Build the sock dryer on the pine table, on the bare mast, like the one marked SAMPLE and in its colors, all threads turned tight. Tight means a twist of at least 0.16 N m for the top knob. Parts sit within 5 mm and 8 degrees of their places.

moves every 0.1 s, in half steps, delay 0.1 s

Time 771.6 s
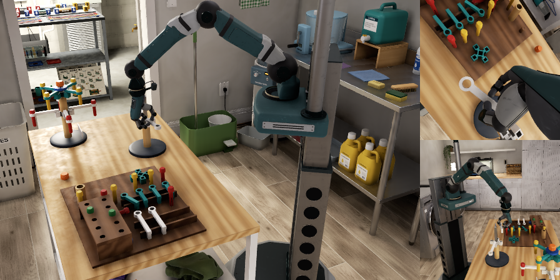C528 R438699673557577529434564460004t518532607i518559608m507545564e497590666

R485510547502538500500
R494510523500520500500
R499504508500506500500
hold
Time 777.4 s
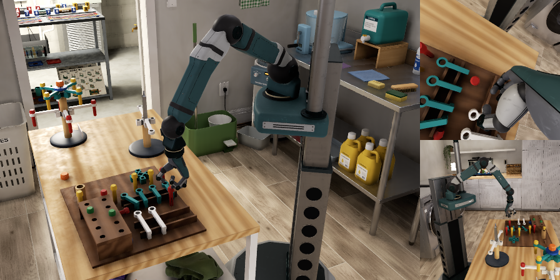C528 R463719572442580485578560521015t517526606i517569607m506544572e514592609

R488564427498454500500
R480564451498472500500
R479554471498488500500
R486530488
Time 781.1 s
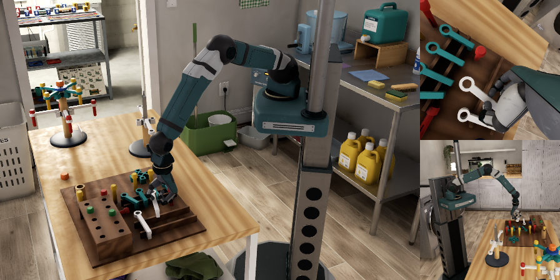C528 R451724569440580495580560507004t518532607i519559608m506544564e508603608

R473484569500576500500
R473484567500576500500
R473482567500578500500
R471484570500578500500
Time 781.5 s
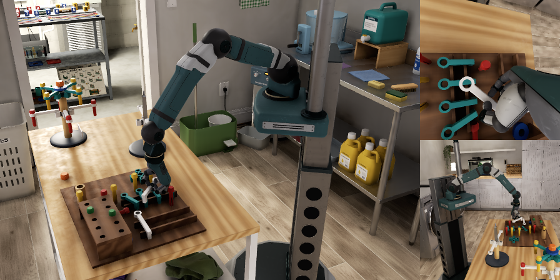C528 R446721585446580527571560464004t518532607i519559608m506544564e504600615

R471484568500576500500
R471484568500576500500
R471484568500576500500
R469484570500576500500
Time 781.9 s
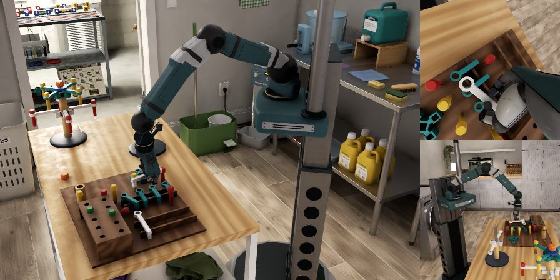C528 R441718600469580551541560432004t518532607i519559608m506544564e500599623

R469482570500576500500
R469484570500576500500
R469484570500576500500
R469484572500576502500
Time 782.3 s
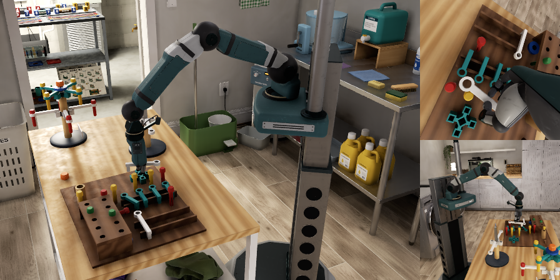C528 R435714615501580560499560420004t518532607i519559608m506544564e496599632

R470484574500578500500
R469484572500576500500
R471486572500576500500
R472484574500576502500
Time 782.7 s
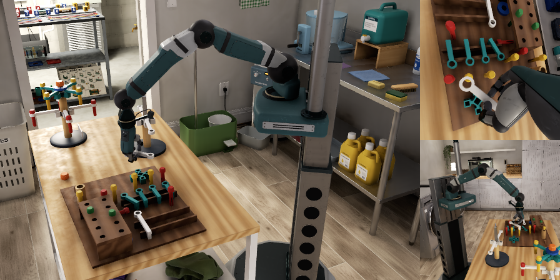C528 R430711630532580551457560433004t518532607i519559608m506544564e492600642

R472484576500576502500
R472484578500576500500
R474486577500576500500
R474484577500576500500
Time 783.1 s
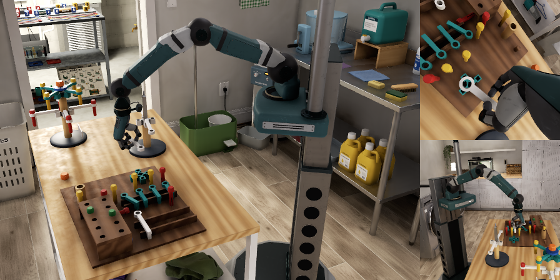C528 R425708645554580526428560466004t518532607i519559608m506544564e491601652

R474484577500576502500
R476484579500576500500
R476484579500576500500
R478484579500576500500
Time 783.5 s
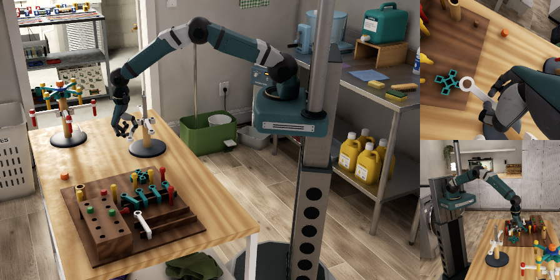C528 R420705660559580493421560510004t518532607i519559608m506544564e490602662

R478484579500576502500
R479484580500576502500
R480486578500574500500
R480486576500572500500
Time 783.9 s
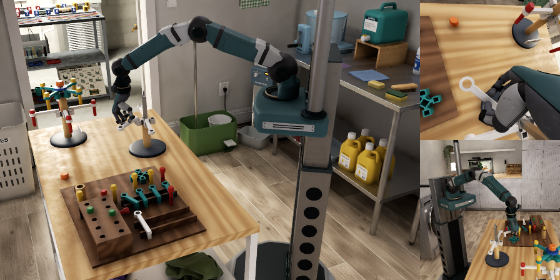C528 R415701676546580462437559550004t518532607i519559608m506544564e490604672

R481490572500570500500
R485494567500566500500
R489504555500552500500
R490510540500538502500
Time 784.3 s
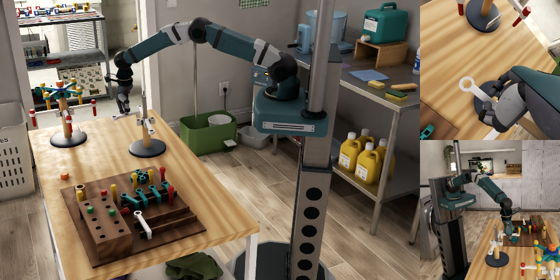C528 R411699690523580445469560574004t518532607i519559608m506544564e491607679

R495510519500520502500
R499504506
hold
R500500500500500500500
